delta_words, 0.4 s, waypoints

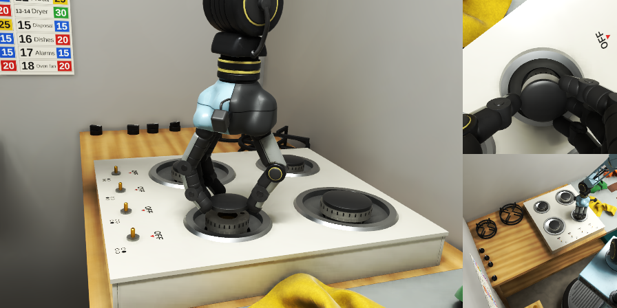R 12 261 631, -1 100 2, -96 -1 29, 57, tips 0 -36 175, 30 32 177, 0 44 178, -30 30 177. Camera 365, 1 30 95, 100 -4 0

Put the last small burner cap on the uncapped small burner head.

R left 1 down 14 away 1 tipaway 0 close 14t500502499i500500500m500498499
